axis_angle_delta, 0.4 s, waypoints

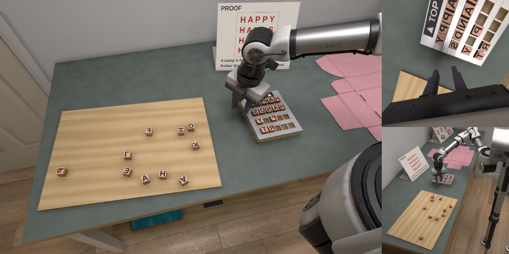R 631 -44 80, 1 0 -100, -83 -55 -1, 31. Base. Camera 244 208 612, 55 -13 -83, -24 -97 0

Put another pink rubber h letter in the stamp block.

position: -0.1 6.6 0.0; rotation: 0.00 0.01 1.00 48.1
